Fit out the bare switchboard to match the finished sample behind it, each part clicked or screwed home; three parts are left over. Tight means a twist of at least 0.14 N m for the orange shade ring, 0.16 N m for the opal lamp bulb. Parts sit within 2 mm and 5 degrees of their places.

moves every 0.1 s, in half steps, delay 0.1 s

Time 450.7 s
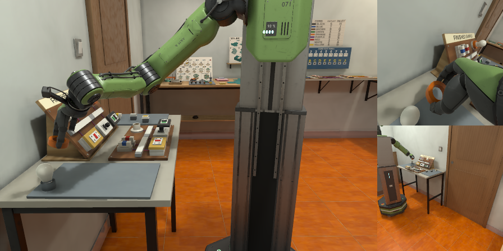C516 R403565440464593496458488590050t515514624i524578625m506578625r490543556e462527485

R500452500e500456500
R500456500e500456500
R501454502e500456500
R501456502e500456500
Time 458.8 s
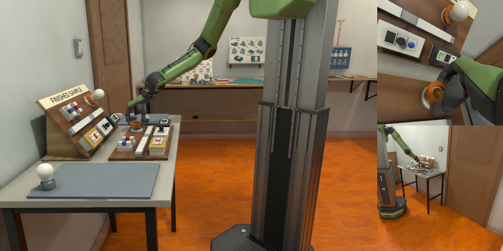C516 R436587556498600499409499541050t515514624i524578625m506578625r490543556e517504579

R500506500499506498500
R498504501497540495500
R497504502494578492500
R498504504495598493500
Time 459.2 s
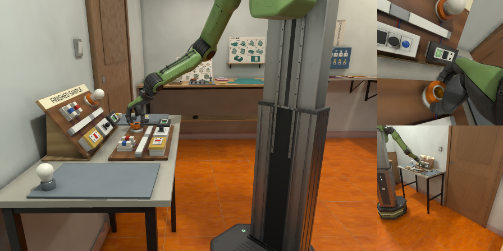C516 R436588556500600497419502558049t515513624i524578625m506578625r490543556e516505575

R499504503498602494500
R499504503501602497500
R500504500504598499500
R500502500507590500500
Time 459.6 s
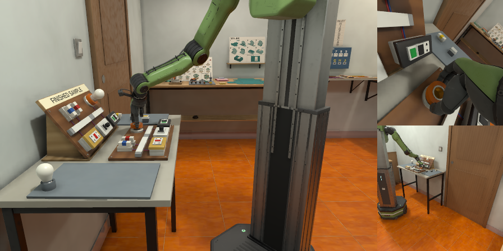C516 R436589557499600496480504598050t515512624i523577625m506577625r490543556e507509560

R500504500509580499500
R500504500506564498500
R500502500504534499500t504517498m501494499
hold
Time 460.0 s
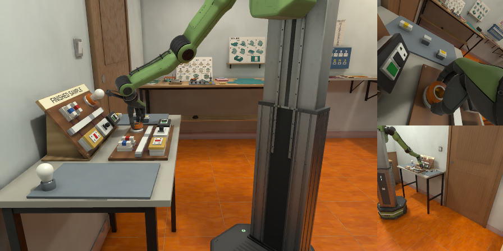C516 R436589557499600502532498595049t513514624i523577625m506578625r490543556e493505543

R501502502500502500500
hold
hold
R498502504500498500500t503510499i499496499m500495499
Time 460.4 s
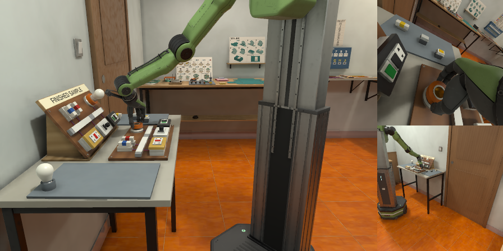C516 R436589557499600502534498594049t514514624i524578625m506579625r490543556e491504541

R497502507499496498500t500501500i500499500m500499500
R492500510498488497500t500499500i500501500m500501500
R485500517498480497500t500498500i500503500m500503500
R480502528496466498500t500497500i500504500m500504500
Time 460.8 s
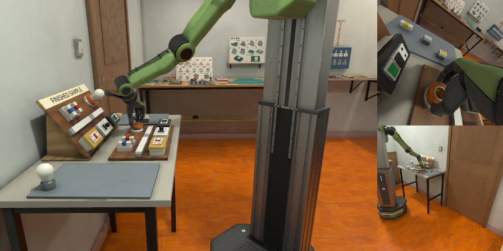C516 R435589558501600501527499596053t513511624i523578625m506580625r490543556e491504542

R478504535496454501500t501498500i500505500m500504500
R476502536496444501500i500503500
R476502536498442501500
R484502533500446500500t497506500
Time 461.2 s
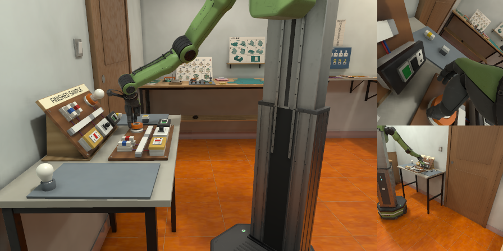C516 R429589563501600498492502600066t518503624i523583625m506584625r490543556e495505550

R494502531503454501500t494507500
R511502527504470499500t491507500
R524500525506488501500t489504500
R532502519t487499499
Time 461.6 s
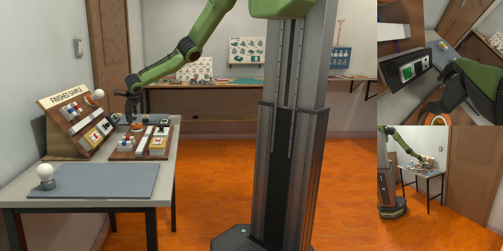C516 R427589570500600500466500594054t521514624i523583625m506584625r490543556e500505559

R537502511503498501500t488494499
R537502501503498501500t491490499
R535500495t495487500
R530500487t500486500
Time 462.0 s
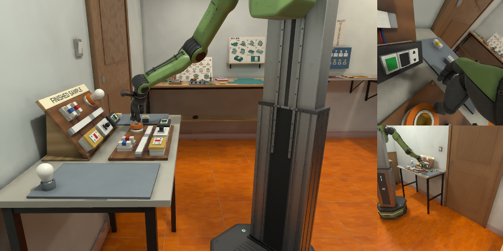C516 R434589572500600503466497594052t507516623i523583625m506584625r490543556e505506565

R525500480t503488500
R519500475497500499500t505490500
R512502472496500498500t506493500
R503502469496502498500t507496501
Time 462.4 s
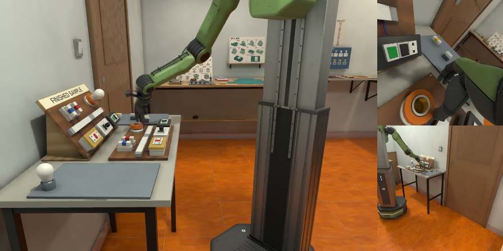C516 R439589568500600502465499594064t507504623i523583625m506584625r490543556e510507568

R496502469496502498500t507499501
R490502471496500498500t507501501
R483502475496500498500t507503500
R476502480t506505500
